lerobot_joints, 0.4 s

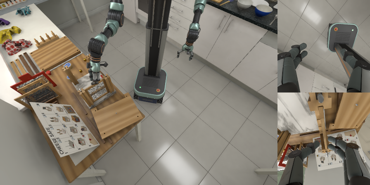R joints 26 3 75 -10 -77 -47, 649 -318 1032, 40 -23 -89, 67 73 11, 21, tips 0 -20 145, 12 19 146, -12 19 146. L joints -48 12 108 10 -59 94, 114 289 830, 1 -1 -100, 0 -100 1, 90, tips 0 54 145, 12 -53 147, -12 -53 147. Torso joints 933. Base. Camera 1080 90 1734, -50 -12 -86, -21 98 -2
{"right_j1.pos": 26.3, "right_j2.pos": 3.5, "right_j3.pos": 74.9, "right_j4.pos": -10.2, "right_j5.pos": -77.0, "right_j6.pos": -46.8, "right_grip.pos": 17, "right_thumb_x.pos": 0.0, "right_thumb_y.pos": -19.5, "right_thumb_z.pos": 144.8, "right_index_x.pos": 11.5, "right_index_y.pos": 18.8, "right_index_z.pos": 146.3, "right_middle_x.pos": -11.5, "right_middle_y.pos": 18.7, "right_middle_z.pos": 146.2, "left_j1.pos": -48.4, "left_j2.pos": 12.1, "left_j3.pos": 107.8, "left_j4.pos": 9.6, "left_j5.pos": -58.8, "left_j6.pos": 94.1, "left_grip.pos": 71, "left_thumb_x.pos": 0.0, "left_thumb_y.pos": 54.2, "left_thumb_z.pos": 145.3, "left_index_x.pos": 11.5, "left_index_y.pos": -53.0, "left_index_z.pos": 147.0, "left_middle_x.pos": -11.5, "left_middle_y.pos": -53.0, "left_middle_z.pos": 147.0, "t1.pos": 932.7, "forward.pos": 0.0, "left.pos": 0.0, "turn_left.pos": 0.0}

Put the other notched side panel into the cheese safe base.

{"right_j1.pos": 23.5, "right_j2.pos": 7.4, "right_j3.pos": 82.6, "right_j4.pos": -7.2, "right_j5.pos": -83.4, "right_j6.pos": -20.8, "right_grip.pos": 17, "right_thumb_x.pos": 0.0, "right_thumb_y.pos": -19.6, "right_thumb_z.pos": 144.8, "right_index_x.pos": 11.5, "right_index_y.pos": 18.1, "right_index_z.pos": 146.3, "right_middle_x.pos": -11.5, "right_middle_y.pos": 18.1, "right_middle_z.pos": 146.2, "left_j1.pos": -48.4, "left_j2.pos": 12.1, "left_j3.pos": 107.8, "left_j4.pos": 9.6, "left_j5.pos": -58.8, "left_j6.pos": 94.1, "left_grip.pos": 71, "left_thumb_x.pos": 0.0, "left_thumb_y.pos": 54.1, "left_thumb_z.pos": 146.1, "left_index_x.pos": 11.5, "left_index_y.pos": -53.3, "left_index_z.pos": 146.9, "left_middle_x.pos": -11.5, "left_middle_y.pos": -53.3, "left_middle_z.pos": 146.9, "t1.pos": 932.7, "forward.pos": -0.1, "left.pos": 0.1, "turn_left.pos": 0.0}
